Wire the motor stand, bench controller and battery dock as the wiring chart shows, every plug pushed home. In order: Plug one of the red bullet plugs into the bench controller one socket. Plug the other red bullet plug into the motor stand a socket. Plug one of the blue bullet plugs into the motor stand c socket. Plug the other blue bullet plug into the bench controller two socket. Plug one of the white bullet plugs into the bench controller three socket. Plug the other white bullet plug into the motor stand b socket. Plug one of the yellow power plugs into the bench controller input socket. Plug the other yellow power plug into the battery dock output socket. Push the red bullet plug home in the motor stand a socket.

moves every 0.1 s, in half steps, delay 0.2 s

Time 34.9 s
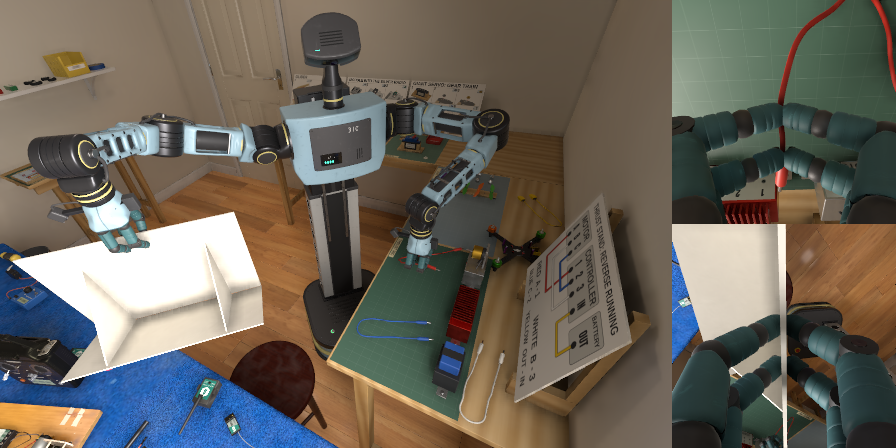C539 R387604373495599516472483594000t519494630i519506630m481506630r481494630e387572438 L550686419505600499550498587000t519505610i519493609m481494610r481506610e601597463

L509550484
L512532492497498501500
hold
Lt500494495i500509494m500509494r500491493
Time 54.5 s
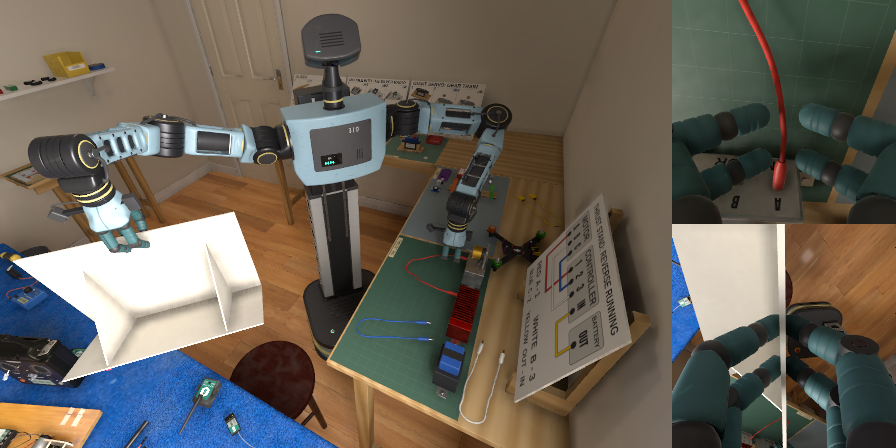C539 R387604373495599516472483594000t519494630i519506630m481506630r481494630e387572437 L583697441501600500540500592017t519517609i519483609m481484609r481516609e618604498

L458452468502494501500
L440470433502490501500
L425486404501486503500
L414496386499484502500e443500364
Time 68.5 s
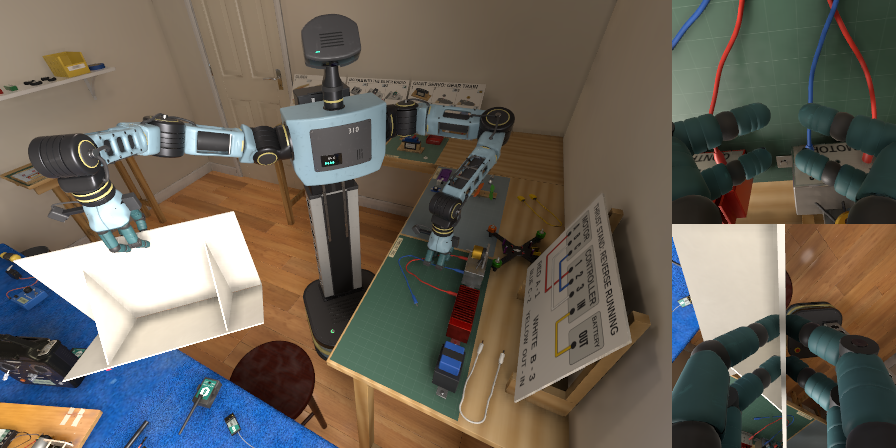C539 R387604373495599516472483594000t519494630i519506630m481506630r481494630e388572437 L566687424503600498561500579016t519516610i519484609m481484609r481516609e612601479

L428516461501572503500
L434520466501566503500
L443520470501558503500
L456516476501546503500
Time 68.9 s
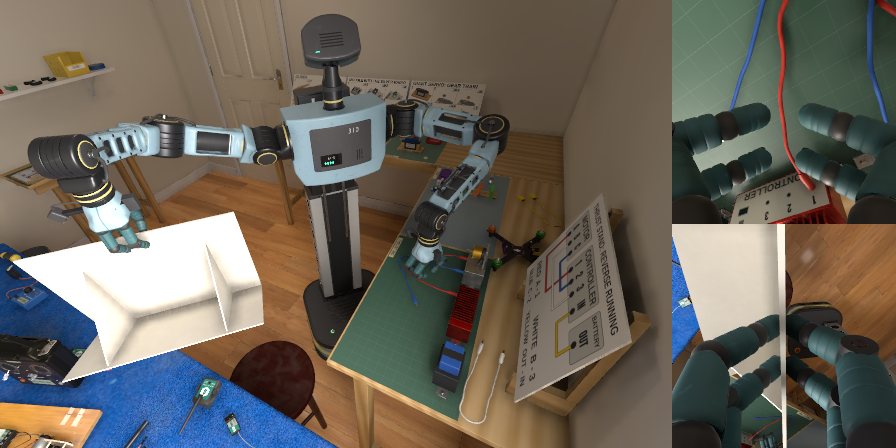C539 R387604373495599516472483594000t519494630i519506630m481506630r481494630e387572437 L553689416501600499589499546016t519516610i519484609m481484609r481516609e604601467

L466514482499534502500
L480510491500522500500
L491504496
L497500501500504500500
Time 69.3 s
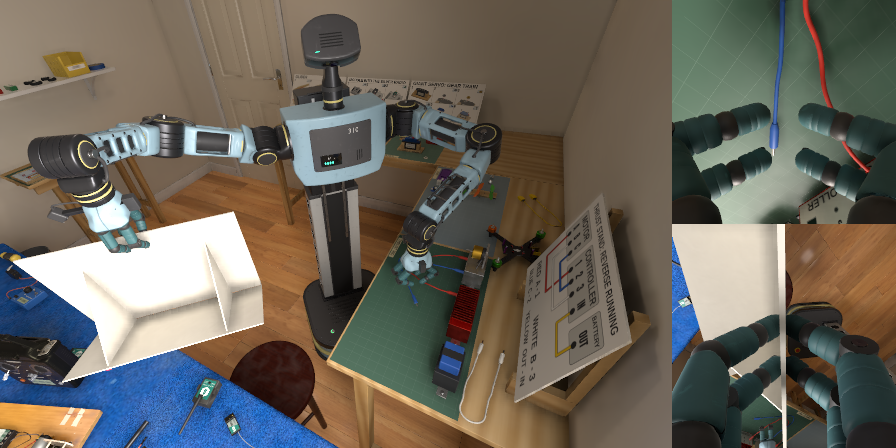C539 R387604373495599516472483594000t519494630i519506630m481506630r481494630e387572438 L545692412500600500598500520016t519516610i519484609m481484609r481516609e597604459

hold
hold
L501504503
L501522503
L499542502
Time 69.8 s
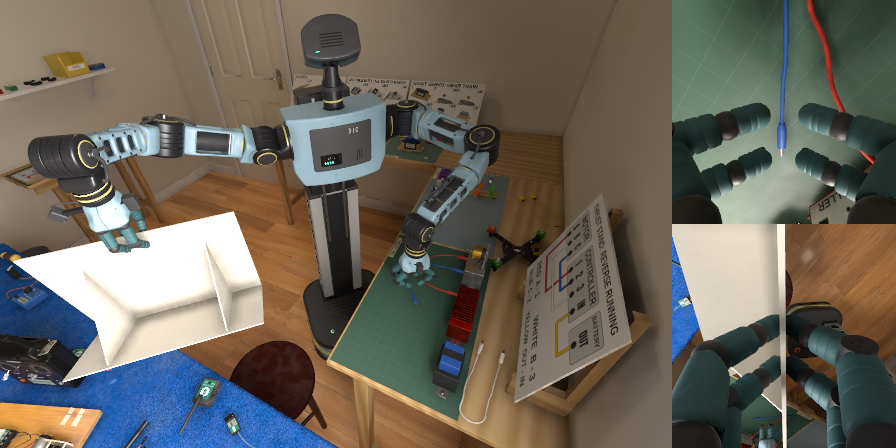C539 R387604373495599516472483594000t519494630i519506630m481506630r481494630e387572438 L545693411500600500599500516016t519516610i519484609m481484609r481516609e596604458

L499548502
L499542502497502501500
L501534503
L503530503e488514492
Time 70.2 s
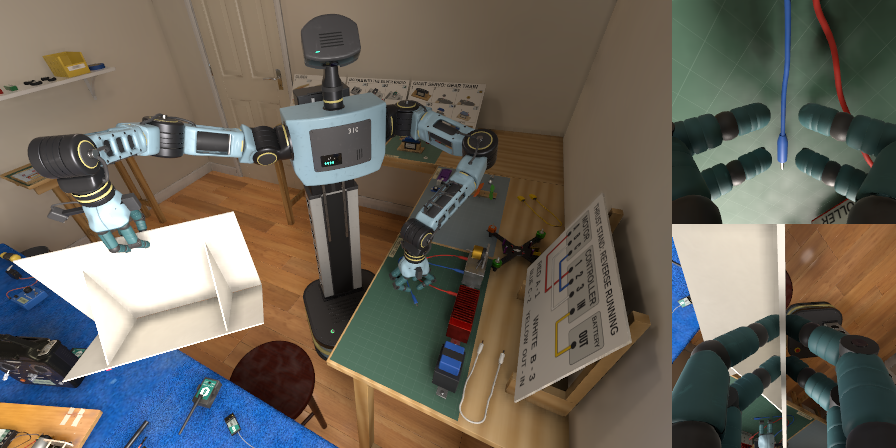C539 R387604373495599516472483594000t519494630i519506630m481506630r481494630e387572438 L544699411500600501599500516016t519516610i519484609m481484609r481516609e594609457

L501520503500500500500
L501510503
hold
hold
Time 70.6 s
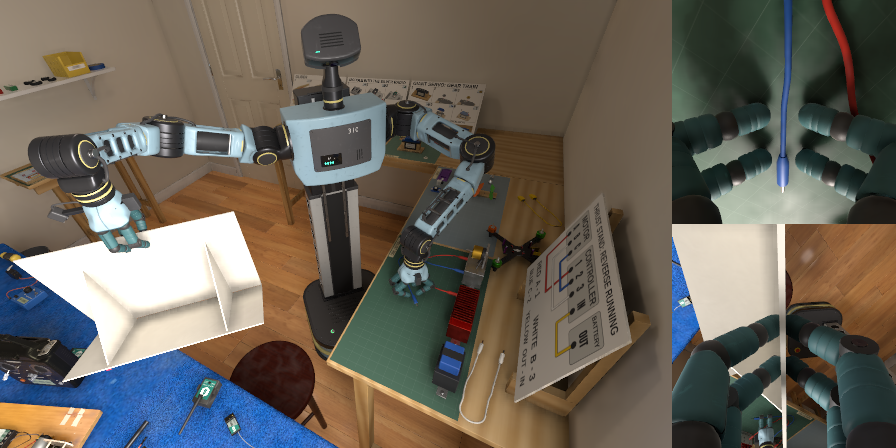C539 R387604373495599516472483594000t519494630i519506630m481506630r481494630e387572438 L544704411500600500599500516016t519516609i519484609m481484609r481516609e593610456

Lt500495500i500505500m500505500r500495500
hold
Lt500495500
Lt500496501i500504501m500504501r500496501
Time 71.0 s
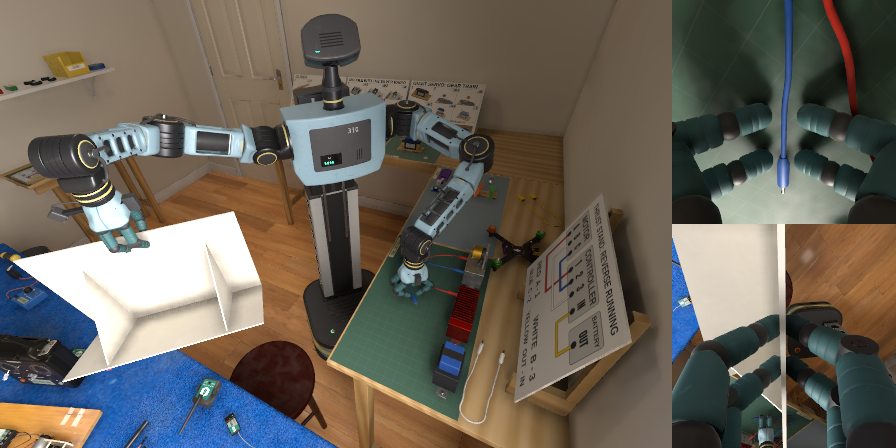C539 R387604373495599516472483594000t519494630i519506630m481506630r481494630e387572437 L544704411500600500599500516012t519514609i519486609m481486609r481514609e593610456

Lt500496501i500504501m500504501r500496501
Lt500496501i500504501m500504501r500496501
Lt500495500i500505500m500505500r500495500
Lt500495500i500505500m500505500r500495500
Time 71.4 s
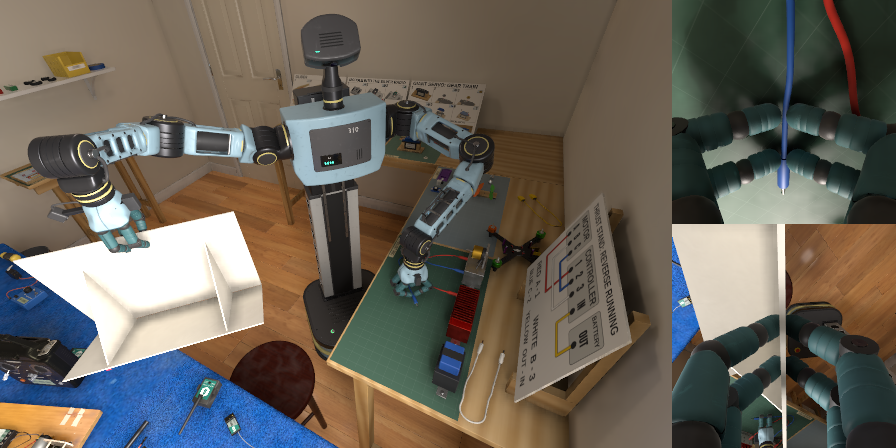C539 R387604373495599516472483594000t519494630i519506630m481506630r481494630e387572437 L544704411500600500599500516001t519508609i519491609m481491609r481509609e593610456

Lt500495500i500505500m500505500r500495500
Lt500495500i500505500m500505500r500495500
Lt500499499i500502499m500501499r500494499
Lt500497497i500505496m500505496r500495496
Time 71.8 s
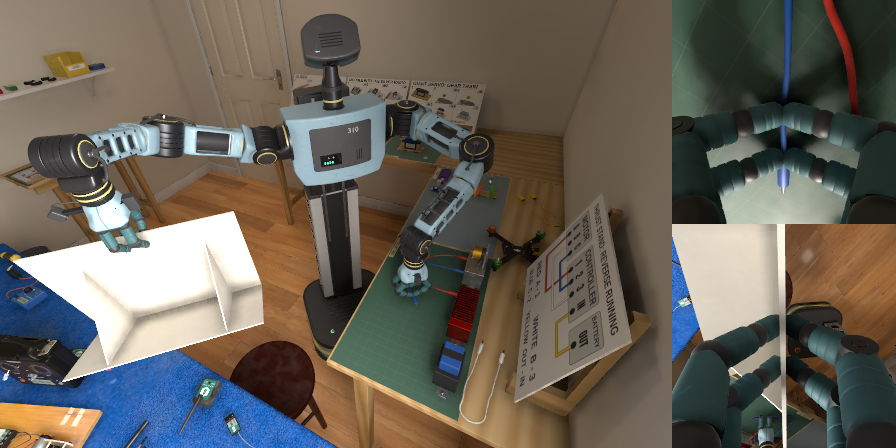C539 R387604373495599516472483594000t519494630i519506630m481506630r481494630e387572437 L544704411500600500599500516000t519505610i519493610m481493610r481507610e593610456

Lt500494495i500509493m500508493r500492493
Lt500492494i500511492m500511492r500490492
hold
hold
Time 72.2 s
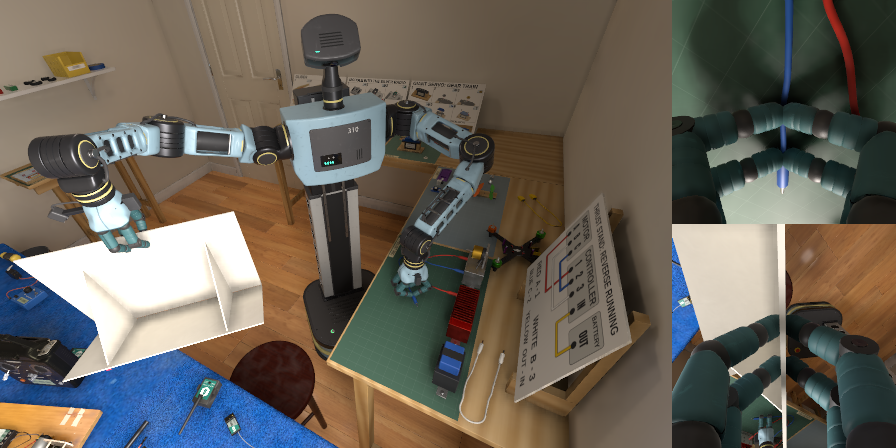C539 R387604373495599516472483594000t519494630i519506630m481506630r481494630e388572437 L544704411500600500599500516000t519505610i519493610m481493610r481506610e593610456

L501490503498490499500
L501474503498478499500
L503460499498468499500t500493495i500510493m500509493r500491493
L503458499497464501500t500495497i500507496m500507496r500494496
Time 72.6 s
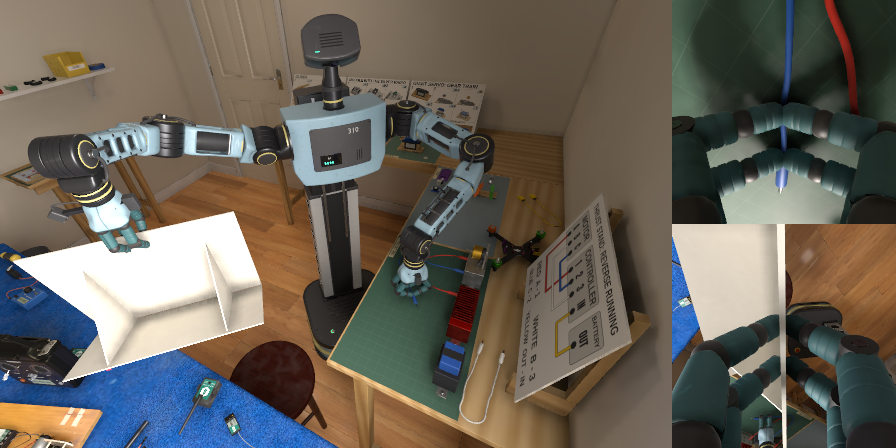C539 R387604373495599516472483594000t519494630i519506630m481506630r481494630e387572437 L544703411500600500598500519000t519505610i519493610m481493610r481506610e593610456

L503470497498460499500t500496497i500506496m500506496r500495496
L504484495496458498500t500495497i500507496r500494496
L502496495498456499500
L502502495498456499500t500495496i500508495m500507495r500493495e494500495
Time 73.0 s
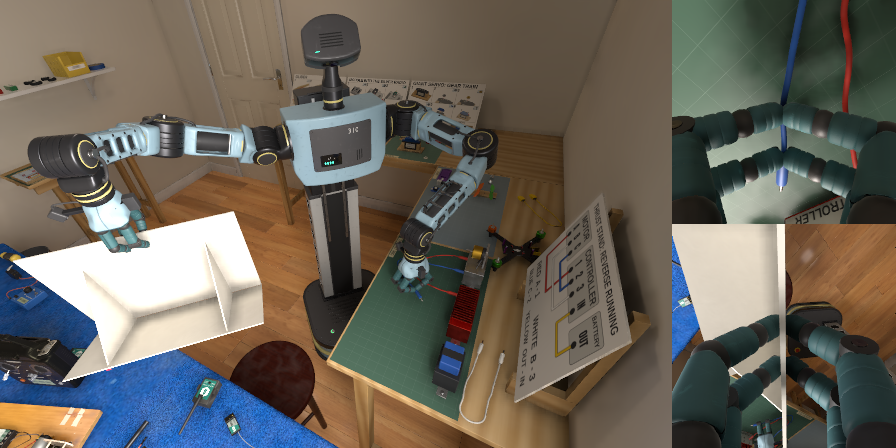C539 R387604373495599516472483594000t519494630i519506630m481506630r481494630e387572438 L545697410501600498590500543000t519505610i519493610m481493610r481506610e595607457

L503504493498456499500t500494495i500509494m500508494r500492494
L505506494497456497500i500509493m500509494
L505506494497456497500t500493495i500510493m500510493r500491493
L503506493496456498500t500493494i500511492m500511492r500490492
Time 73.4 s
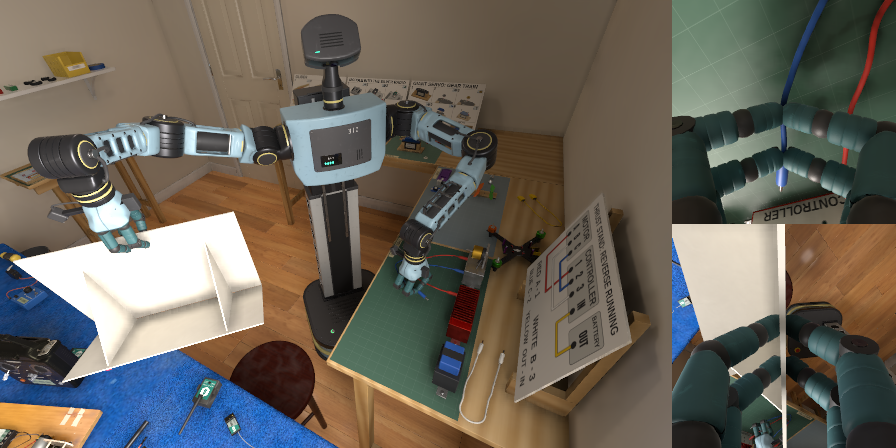C539 R387604373495599516472483594000t519494630i519506630m481506630r481494630e387572438 L545697408503600498575500566000t519505610i519493610m481493610r481506610e594607457

L504506491496460498500
L503506493498464499500
L504506495498472499500t500493495i500509493m500509493r500491493
L503504497498478499500t500495496i500507495m500506495r500494495
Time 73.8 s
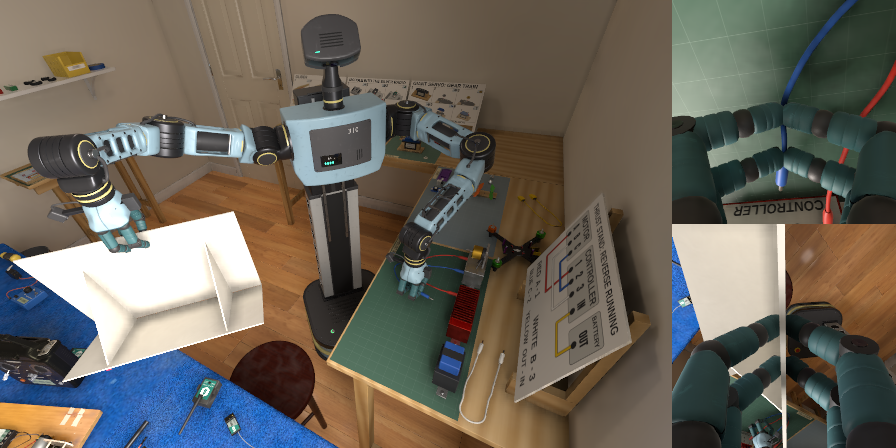C539 R387604373495599516472483594000t519494630i519506630m481506630r481494630e387572438 L546699407505600497556500583000t519505610i519493610m481493610r481506610e592609456

Lt500496497i500506496m500506496r500495496
hold
hold
L513494495499498502500m500506496
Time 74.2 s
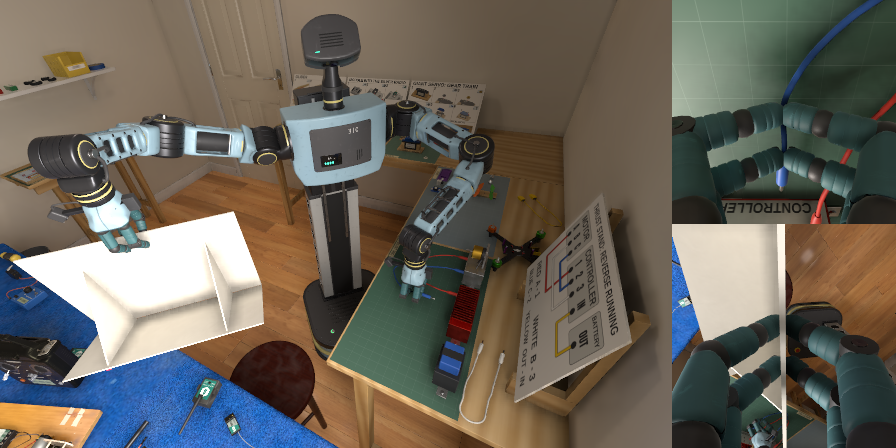C539 R387604373495599516472483594000t519494630i519506630m481506630r481494630e387572438 L546699406505600497548500588000t519505610i519493610m481493610r481507610e592610456

L527490488501496503500
L537488482501494503500
L540488481501494503500e505494502
L537488482501494503500e505490502
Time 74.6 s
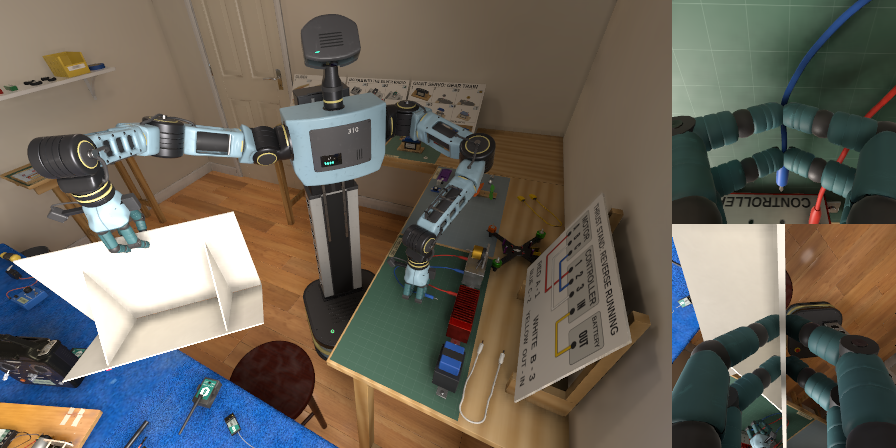C539 R387604373495599516472483594000t519494630i519506630m481506630r481494630e387572438 L548698405505600498546500589000t519505610i519493610m481493610r481507610e593609456

L537488482
L530492487
L525496489
L519500493
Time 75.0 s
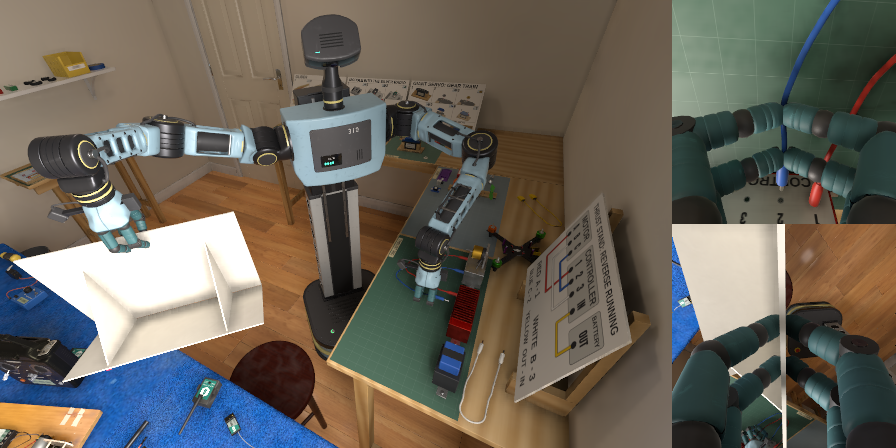C539 R387604373495599516472483594000t519494630i519506630m481506630r481494630e387573437 L555696401503600498543500590000t519505610i519493610m481493610r481507610e595608458

L516504494
L513504495
L512502497
hold
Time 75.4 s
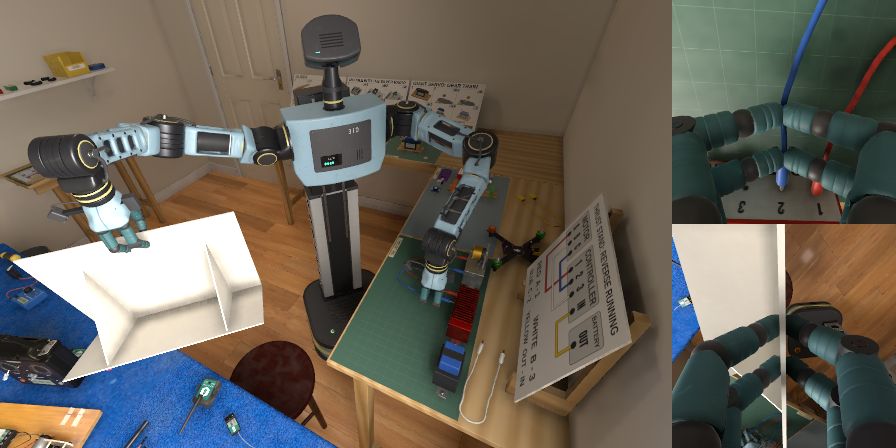C539 R387604373495599516472483594000t519494630i519506630m481506630r481494630e387573438 L558697399503600498543500590000t519505610i519493610m481493610r481507610e595608458

Lt500495497r500494496
Lt500495496i500507495m500507495r500493495
Lt500494495i500508494m500508494r500492494
Li500509493r500491493
Lt500492494i500511492m500511492r500489492
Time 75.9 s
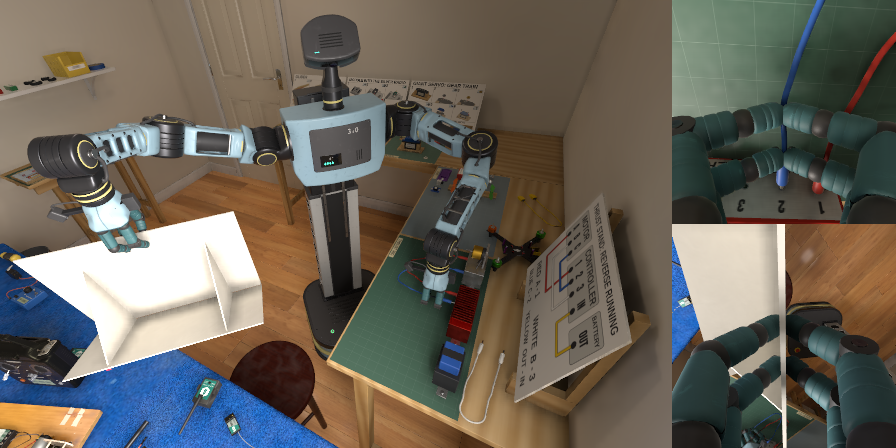C539 R387604373495599516472483594000t519494630i519506630m481506630r481494630e388573437 L559697399503600498544500590000t519505610i519493610m481493610r481507610e595609458

L510498498t500490492i500514488m500514488r500486488
L516498494i500515488
L520498494m500514488
L520500494
L522500495
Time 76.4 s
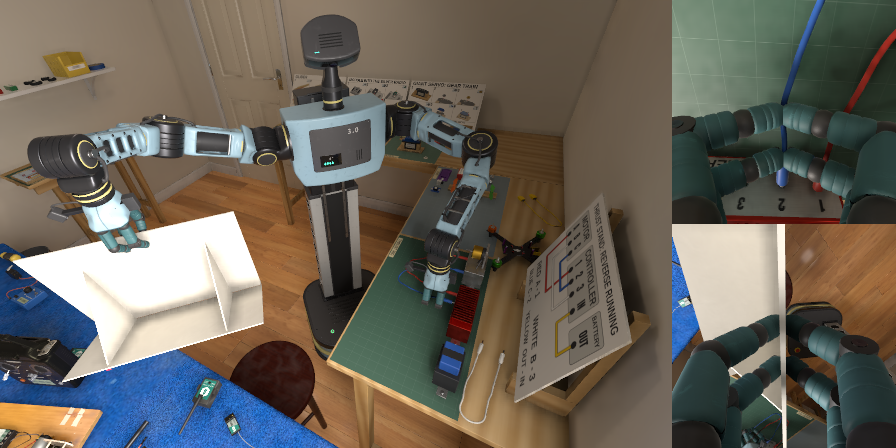C539 R386604373495599516472483594000t519494630i519506630m481506630r481494630e388572437 L560697398503600498544500590000t519505610i519494610m481494610r481506610e595609458

L523500493
hold
hold
hold
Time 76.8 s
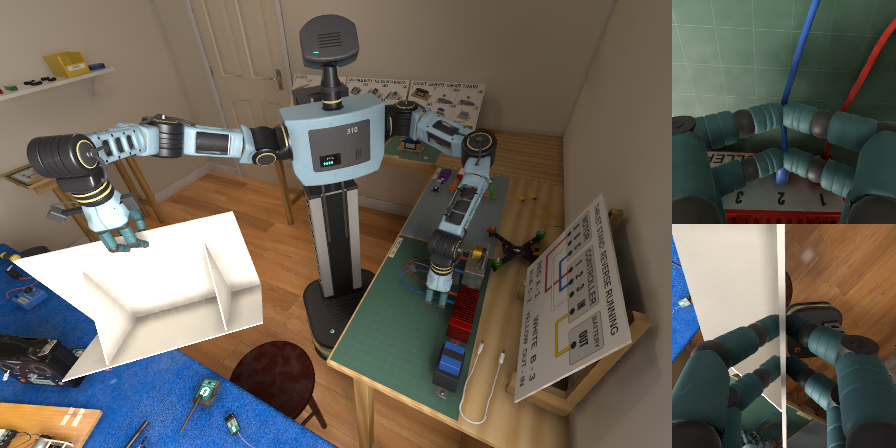C539 R386604373495599516472483594000t519494630i519506630m481506630r481494630e388572437 L561697398503600498544500590000t519505610i519494610m481494610r481506610e595609458

L510500498
L506500501
L504500502
L500498504
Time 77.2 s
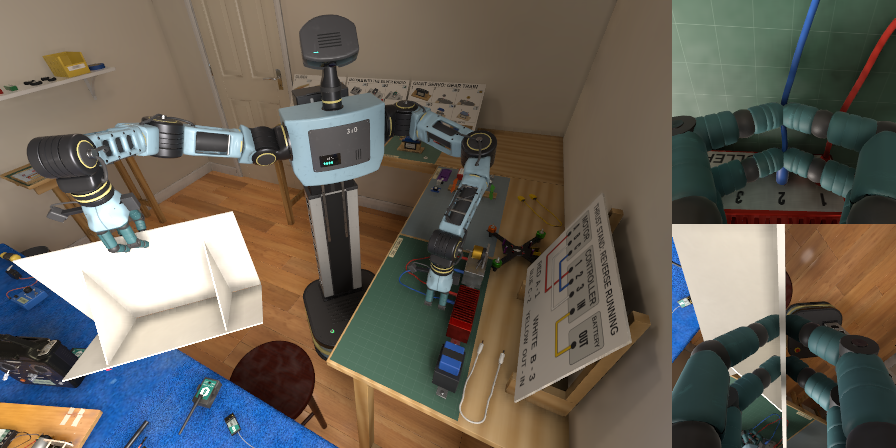C539 R386604373495599516472483594000t519494630i519506630m481506630r481494630e388572437 L561697397504600498544500590000t519505610i519494610m481494610r481506610e595609458

hold
hold
hold
L500498504
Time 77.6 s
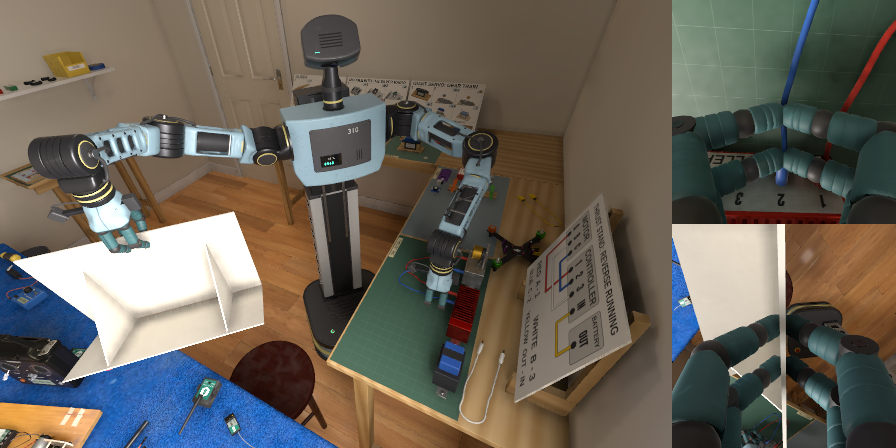C539 R387604373495599516472483594000t519494630i519506630m481506630r481494630e388572437 L561697398504600498544500590000t519505610i519494610m481494610r481506610e595609458

L498498505
Lt500491493i500513490m500513490r500488490
Lt500493495i500509493m500509493r500492493
Lt500493494i500510492m500510492r500490492
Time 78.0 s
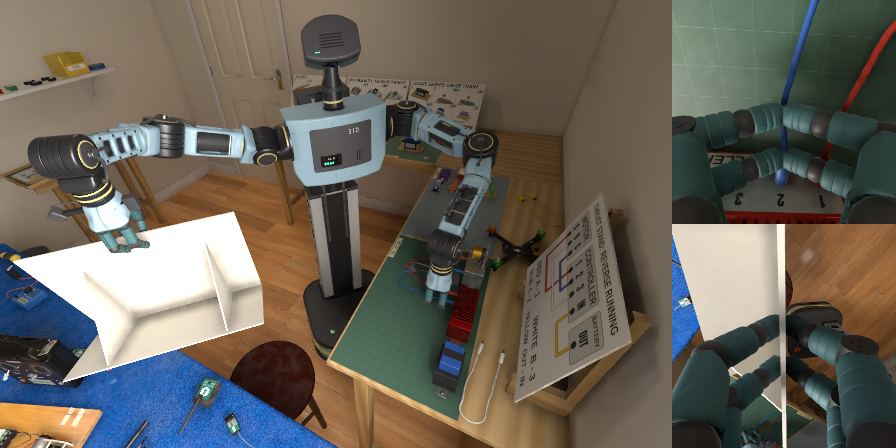C539 R387604373495599516472483594000t519494630i519506630m481506630r481494630e388573437 L561697398503600498543500590000t519505610i519494610m481494610r481506610e595609458

Lt500492494i500512491m500511491r500489491
Lt500491493i500513490m500513490r500488490
Lt500491492i500513489r500487489
Lt500495494i500508492m500508492r500492492
Lt500504498i500498497m500498497r500502497
Lt500510499i500491499m500491499r500509499
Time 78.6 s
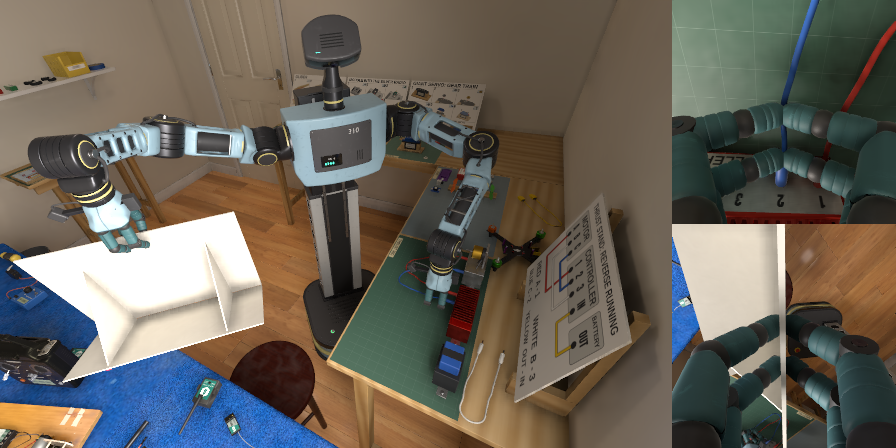C539 R387604373495599516472483594000t519494630i519506630m481506630r481494630e387573438 L561697398503600498543500590000t519505610i519494610m481494610r481506610e595609458

Lt500511500i500490500m500490500r500510500
Lm500491501r500509501
Lt500503500m500496500r500504500
Lm500499500
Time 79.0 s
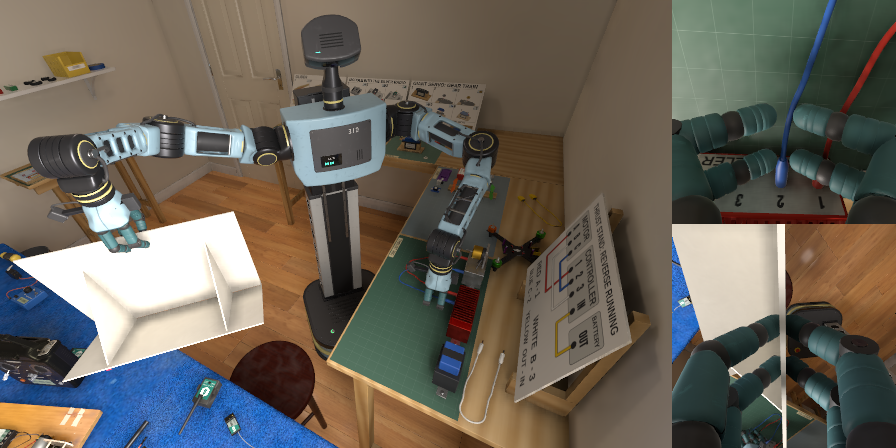C539 R387604373495599516472483594000t519494630i519506630m481506630r481494630e387573438 L560697398503600498543500590012t519515609i519486609m481486609r481514609e595609458

hold
hold
L500496504
L495474506
L491450509500498500500
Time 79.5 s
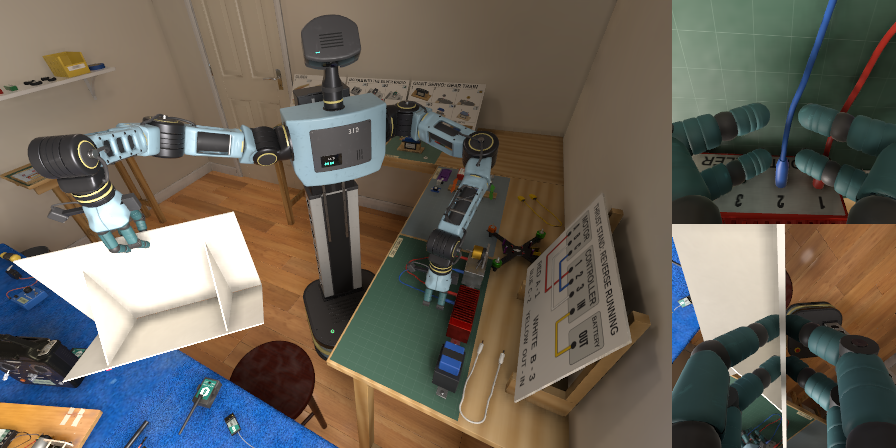C539 R387604373495599516472483594000t519494630i519506630m481506630r481494630e387573438 L560697398503600498543500590017t519516609i519483609m481484609r481516609e595609458

L493428516500490500500
L501414522499482497500e520452514
L519398535499468493500
L539388544498454490500
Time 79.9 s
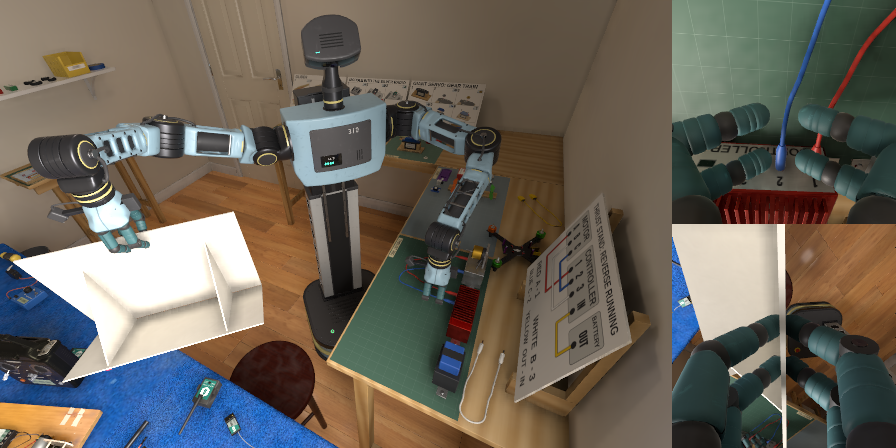C539 R387604373495599516472483594000t519494630i519506630m481506630r481494630e388573437 L559688400504600498541500591017t519516609i519483609m481484609r481516609e598603460

L562400548499448488500
L575422547499452488500
L573448538500462491500
L559466529501470494500e522480534
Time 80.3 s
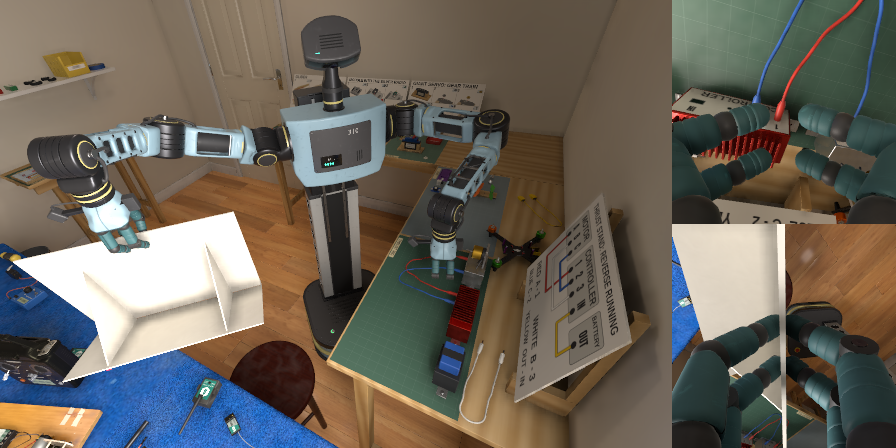C539 R387604373495599516472483594000t519494630i519506630m481506630r481494630e388573437 L566670407510599497516501599017t519516609i519483609m481484609r481516609e606594469

L536482517
L517492510
hold
L503498503501498498500
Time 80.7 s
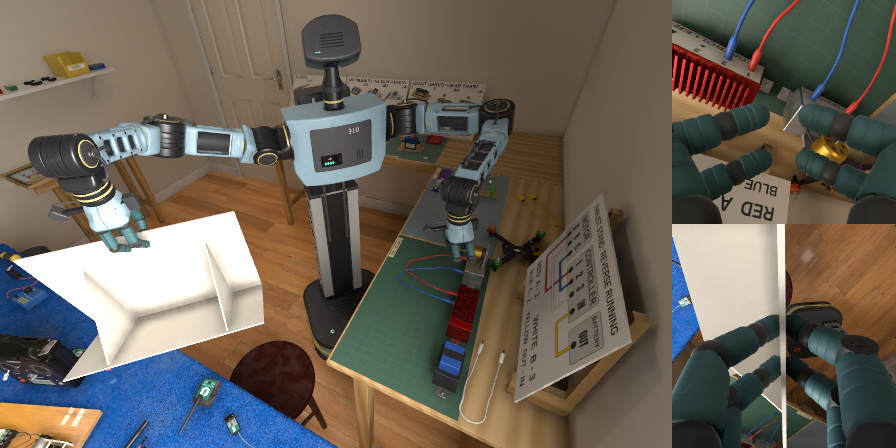C539 R387604373495599516472483594000t519494630i519506630m481506630r481494630e388572437 L575665411513599499500501600017t519516609i519483609m481484609r481516609e609592474

hold
hold
L501500503 B500500499
B503500493
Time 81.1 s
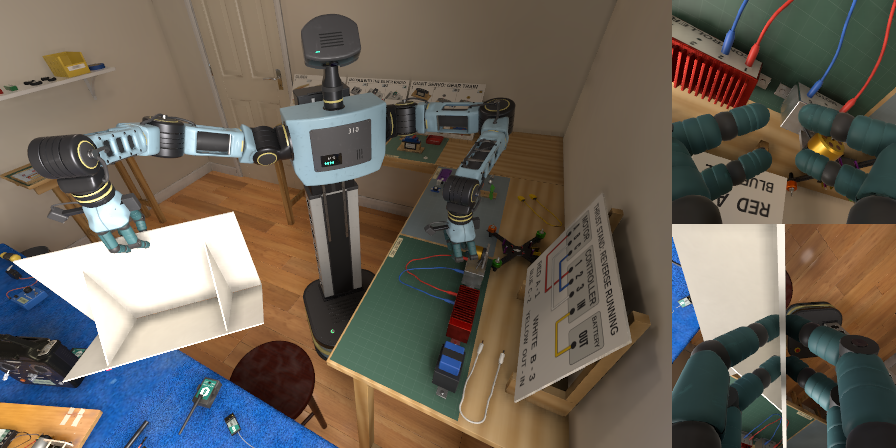C539 R387604373495599516472483594000t519494630i519506630m481506630r481494630e387572437 L576664411514599500499500600017t519516609i519483609m481484609r481516609e609592474

B508499481
B514497466
B519496453
B523495442
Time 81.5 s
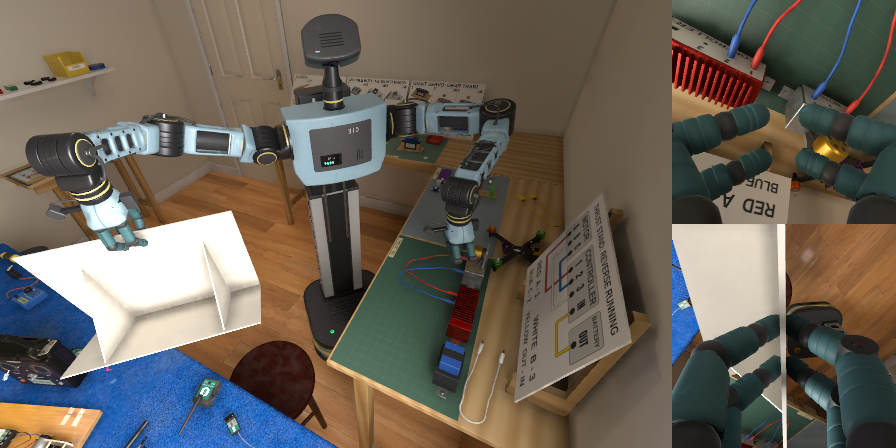C539 R384604375495599516474483595000t519494630i519506630m481506630r481494630e386572438 L574664408514599499501501600017t519516609i519483609m481484609r481516609e608592470

B526495434
B529494428
B530494424
B530493423
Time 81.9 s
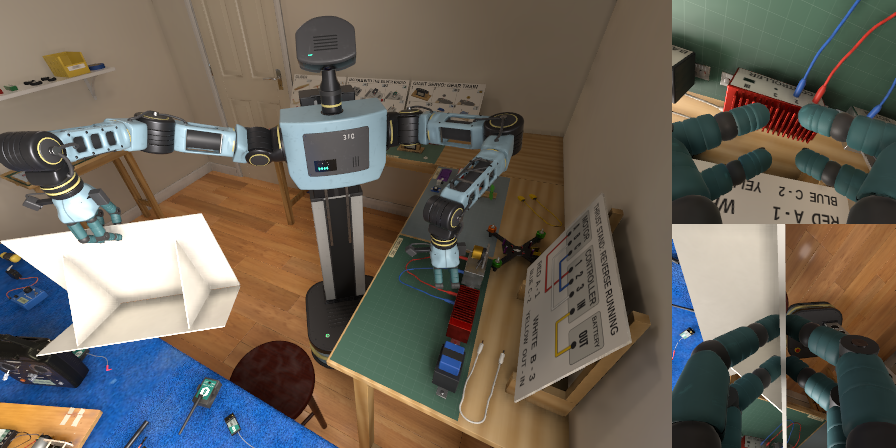C539 R361604385498599517492483598000t519494630i519506630m481506630r481494630e374572450 L554664383514599497520500598017t519516609i519483609m481484609r481516609e597592433

Rt500527483i500459460m500458458r500540463 B529493426
B527494432
B524495440
B520496449
